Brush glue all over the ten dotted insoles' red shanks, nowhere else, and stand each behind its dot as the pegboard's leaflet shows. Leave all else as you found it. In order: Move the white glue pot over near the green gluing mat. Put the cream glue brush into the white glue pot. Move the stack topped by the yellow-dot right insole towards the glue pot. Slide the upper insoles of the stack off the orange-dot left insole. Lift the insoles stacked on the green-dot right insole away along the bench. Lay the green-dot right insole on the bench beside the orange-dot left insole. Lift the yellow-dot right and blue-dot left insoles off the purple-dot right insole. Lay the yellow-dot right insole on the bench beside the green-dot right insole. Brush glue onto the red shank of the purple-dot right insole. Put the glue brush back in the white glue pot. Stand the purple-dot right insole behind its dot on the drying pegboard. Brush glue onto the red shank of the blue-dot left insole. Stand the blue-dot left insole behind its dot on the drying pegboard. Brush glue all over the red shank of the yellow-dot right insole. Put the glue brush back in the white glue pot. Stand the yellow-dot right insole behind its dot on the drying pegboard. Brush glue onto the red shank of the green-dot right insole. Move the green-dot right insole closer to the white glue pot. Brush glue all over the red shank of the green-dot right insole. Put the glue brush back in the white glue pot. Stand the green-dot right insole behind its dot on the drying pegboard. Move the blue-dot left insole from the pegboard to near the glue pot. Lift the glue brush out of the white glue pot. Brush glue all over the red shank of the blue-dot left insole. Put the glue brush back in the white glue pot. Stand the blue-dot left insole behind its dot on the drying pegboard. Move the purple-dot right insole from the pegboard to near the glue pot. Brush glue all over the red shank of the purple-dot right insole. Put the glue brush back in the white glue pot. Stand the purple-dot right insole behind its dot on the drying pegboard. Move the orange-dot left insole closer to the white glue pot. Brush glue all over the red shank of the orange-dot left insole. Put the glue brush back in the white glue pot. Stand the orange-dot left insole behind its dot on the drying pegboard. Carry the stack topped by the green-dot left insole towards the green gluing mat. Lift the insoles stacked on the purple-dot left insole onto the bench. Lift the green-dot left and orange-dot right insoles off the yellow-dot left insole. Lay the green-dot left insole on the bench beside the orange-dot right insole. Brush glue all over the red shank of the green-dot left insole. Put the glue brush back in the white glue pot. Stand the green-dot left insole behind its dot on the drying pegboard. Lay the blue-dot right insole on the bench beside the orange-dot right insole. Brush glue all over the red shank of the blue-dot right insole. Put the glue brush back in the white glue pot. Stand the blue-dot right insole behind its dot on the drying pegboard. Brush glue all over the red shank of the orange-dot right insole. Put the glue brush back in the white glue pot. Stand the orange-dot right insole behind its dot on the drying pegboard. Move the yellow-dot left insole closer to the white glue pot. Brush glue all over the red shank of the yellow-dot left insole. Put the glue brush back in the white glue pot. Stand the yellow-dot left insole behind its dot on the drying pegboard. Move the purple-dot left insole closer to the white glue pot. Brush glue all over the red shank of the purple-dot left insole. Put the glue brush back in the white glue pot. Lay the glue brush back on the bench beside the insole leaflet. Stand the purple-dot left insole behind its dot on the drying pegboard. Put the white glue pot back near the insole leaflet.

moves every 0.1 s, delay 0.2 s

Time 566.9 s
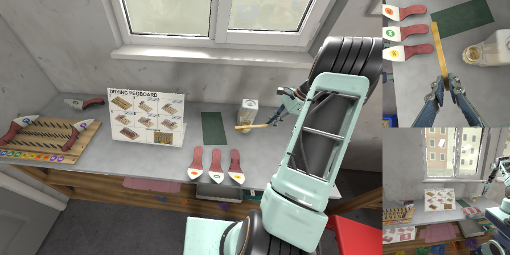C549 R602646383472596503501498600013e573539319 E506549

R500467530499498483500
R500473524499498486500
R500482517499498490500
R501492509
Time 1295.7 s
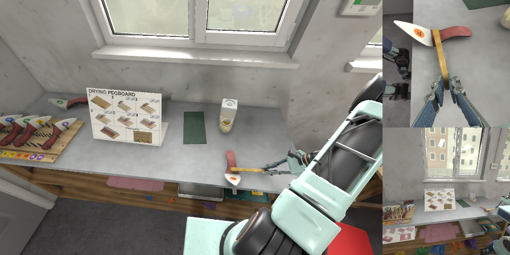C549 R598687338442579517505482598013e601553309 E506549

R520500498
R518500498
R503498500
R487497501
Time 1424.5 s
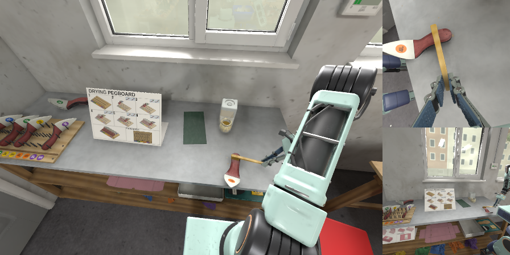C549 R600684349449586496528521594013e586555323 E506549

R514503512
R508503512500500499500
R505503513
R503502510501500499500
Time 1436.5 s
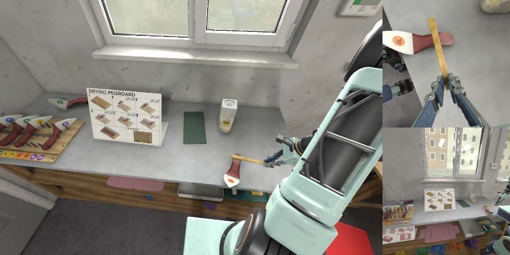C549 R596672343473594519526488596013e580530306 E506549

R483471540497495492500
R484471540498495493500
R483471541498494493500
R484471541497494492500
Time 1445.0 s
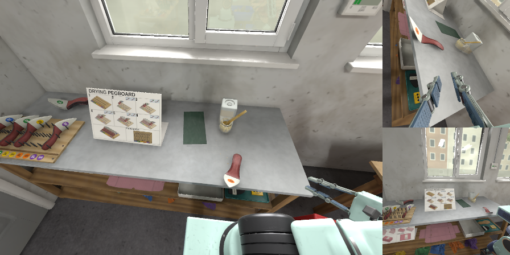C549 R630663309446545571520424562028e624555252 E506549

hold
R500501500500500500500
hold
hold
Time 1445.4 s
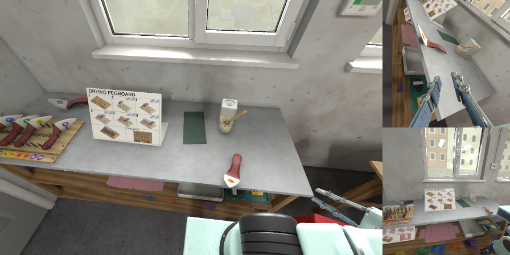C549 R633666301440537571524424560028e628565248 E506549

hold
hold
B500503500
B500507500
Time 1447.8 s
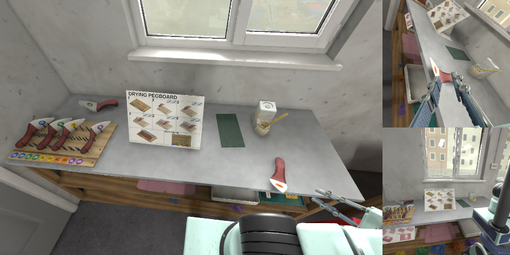C549 R633666302440537571524424560028e629565248 E506549

B500516500
B499512500
B499508500
hold
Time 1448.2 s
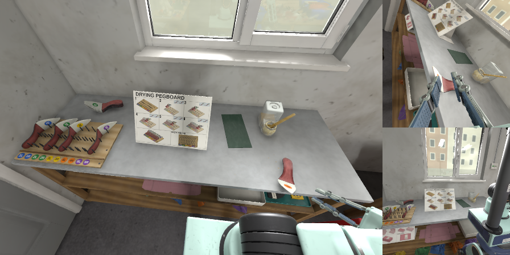C549 R633666302440537571524424560028e629565248 E506549

hold
hold
hold
hold
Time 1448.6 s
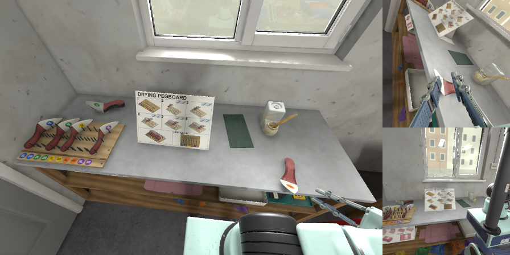C549 R633666302440537571524424560028e629565248 E506549

R498506502500500500497
R496514504
R494520507
R493524508
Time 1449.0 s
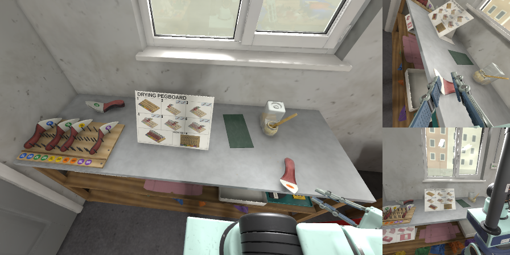C549 R633667302440537571524424560027e629566249 E506549

R492525509
R491524510
R490518513
R488513514
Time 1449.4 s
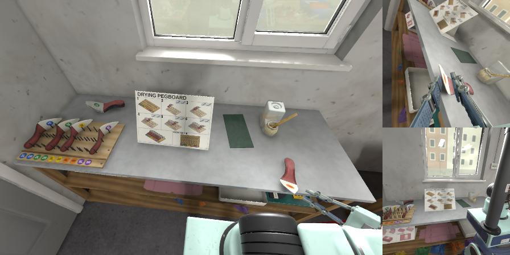C549 R630677305440537571524424560025e631573250 E506549

R489509513
R491506511
R495503506
hold
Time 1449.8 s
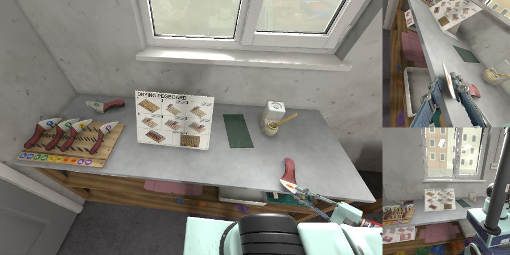C549 R625683310440537571524424560025e632577252 E506549

hold
R501499500500500500475
hold
R500500500
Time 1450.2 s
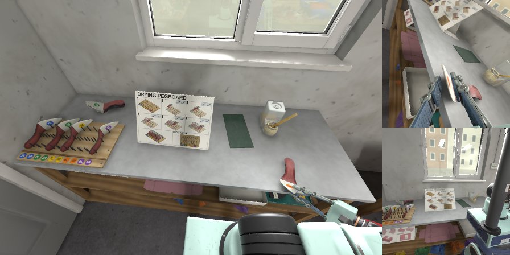C549 R623684312440537571524424560025e632577253 E506549

hold
hold
hold
hold
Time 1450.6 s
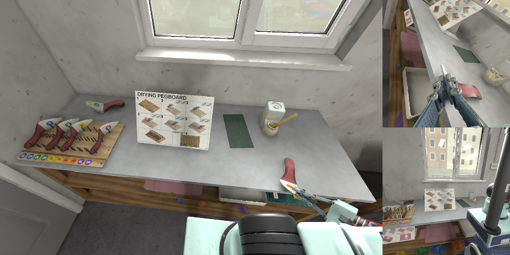C549 R623684312440537571524424560004e632577253 E506549

hold
hold
hold
R501500500
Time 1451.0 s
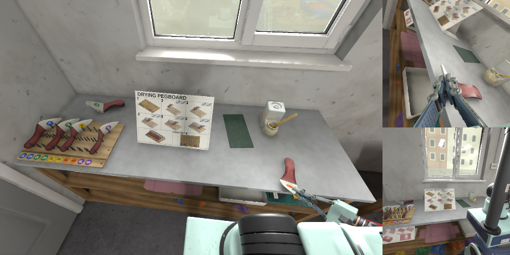C549 R623684312440537571524424560003e632577253 E506549

hold
hold
hold
R500493500
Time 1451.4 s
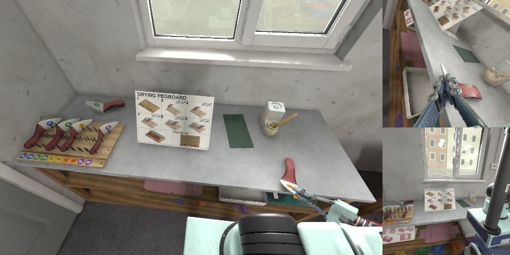C549 R624684312440537571524424560003e632577253 E506549

R500483500
R500469500
R499459500
R500453500
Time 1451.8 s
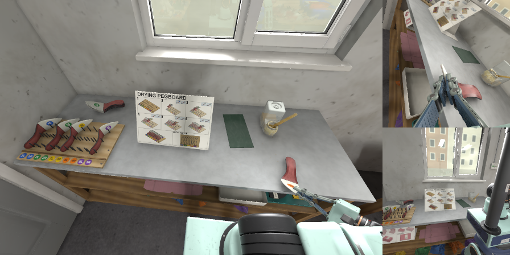C549 R624681312440537571524424560003e631574253 E506549

R500453500
R500464500
R499479500
R500490500
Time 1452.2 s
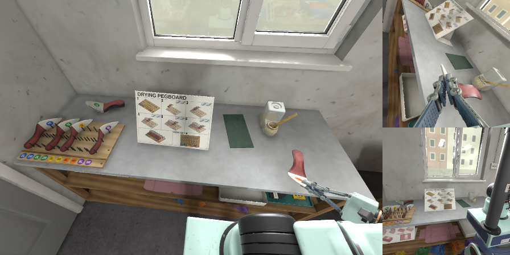C549 R624664312441538571524424560003e625556253 E506549

R500497500
hold
hold
hold
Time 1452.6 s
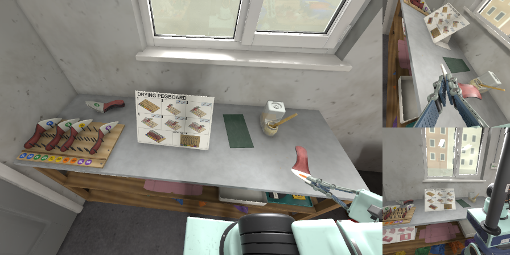C549 R624655312440537571524424560003e623552253 E506549

B500501500
B500503500
B500506500
B500508500
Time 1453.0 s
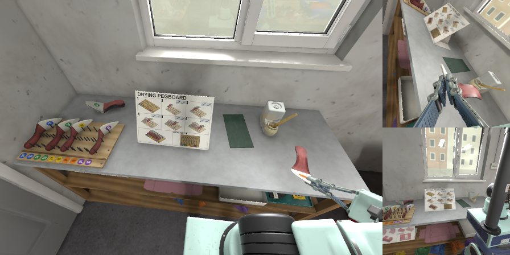C549 R624655312440537571524424560003e623553253 E506549

B500509500
B500511500
B500513500
B500515500
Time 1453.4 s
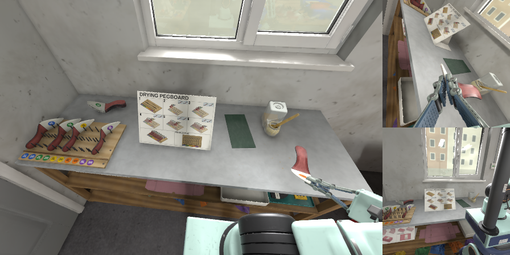C549 R624655312440537571524424560003e623553253 E506549

B500516500
B500518500
B500519500
B500521500
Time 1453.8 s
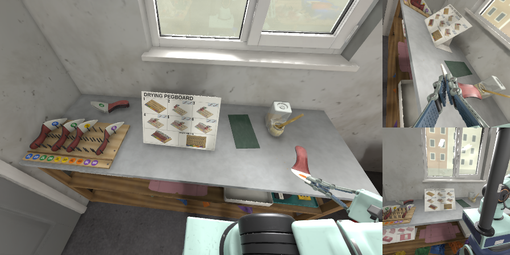C549 R624655312440537571524424560003e623553253 E506549

B500523500
B500525500
B500526500
B500527500
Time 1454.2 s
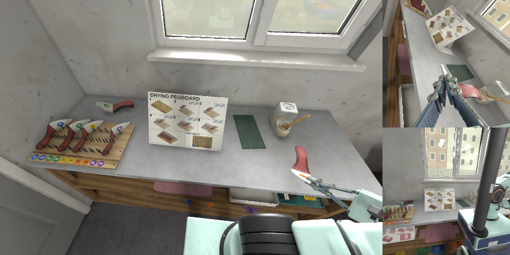C549 R624655312440537571524424560003e623553253 E506549

B500528500
B500530500
B500532500
B500532500
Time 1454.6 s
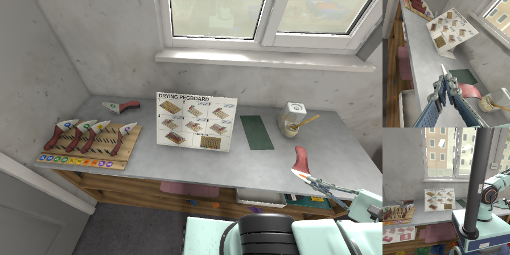C549 R624655312440537571524424560003e622553253 E506549

B500533500
B500534500
B500535500
B500537500
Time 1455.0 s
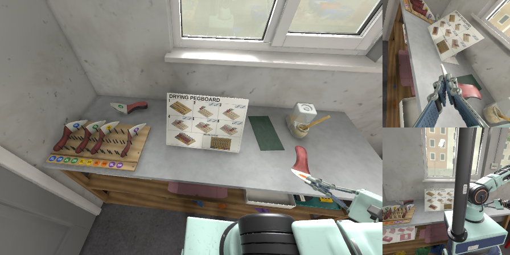C549 R624655312440537571524424560003e623553253 E506549

B500538500
B500538500
B500538500
B501538500
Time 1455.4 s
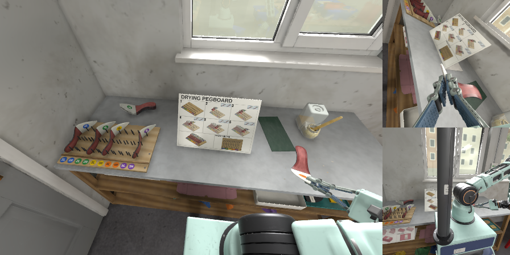C549 R624655312440537571524424560003e623553253 E506549

B501539500
B500540500
B500540500
B500540500
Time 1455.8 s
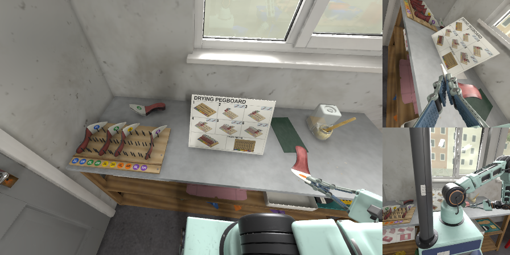C549 R624656312440537571524424560003e623553253 E506549

B500540500
B500540500
B500540500
B500540500
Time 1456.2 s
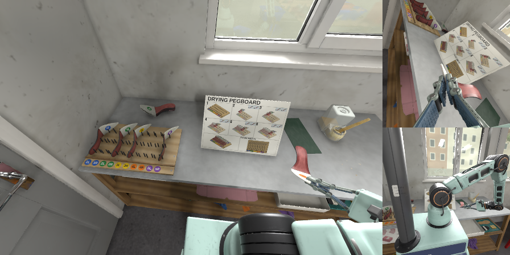C549 R624655312440537571524424560003e624553252 E506549

B500540500
B500540500
B500539500
B500538500
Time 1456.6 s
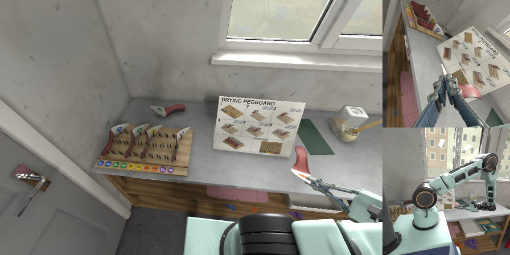C549 R624655312440537571524424560003e621553253 E506549

B500538500
B500537500
B500537500
B500537500
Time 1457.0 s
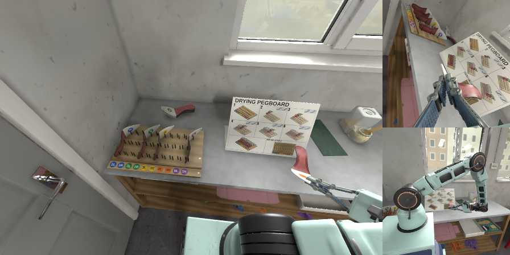C549 R624655312440537571524424560003e623553253 E506549

B500535500
B500534500
B500533500
B500531500
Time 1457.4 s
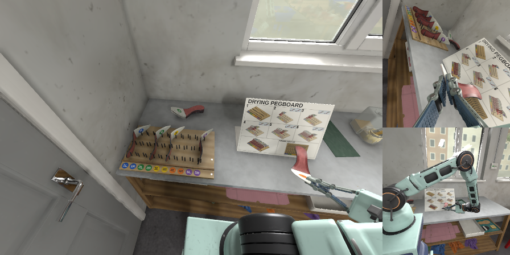C549 R624655312440537571524424560003e624553253 E506549

B500530499
B500529499
B500528500
B500527501
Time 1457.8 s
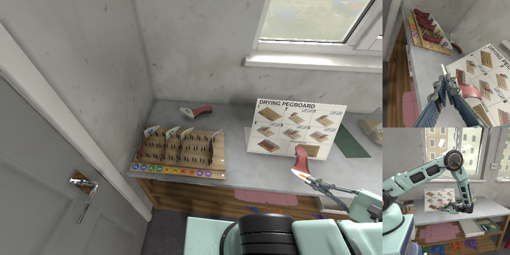C549 R624655312440537571524424560003e623553253 E506549

B500526500
B501523500
B501522500
B500520500
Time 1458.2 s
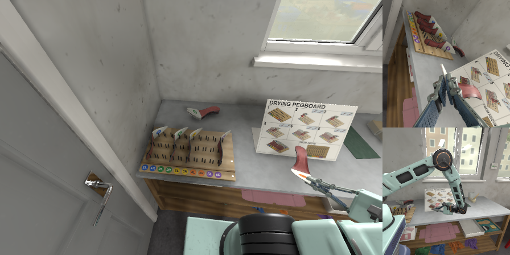C549 R624655312440537571524424560003e624553253 E506549

B499519500
B500517500
B500516500
B500514500
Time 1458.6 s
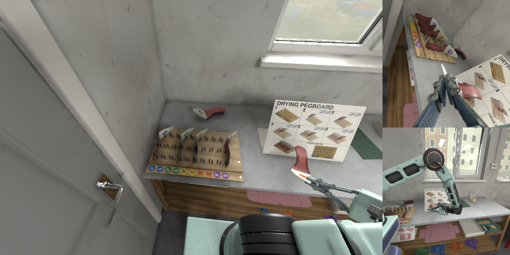C549 R624655312440537571524424560003e623553253 E506549

B500512500
B500510500
B500508500
B500506500
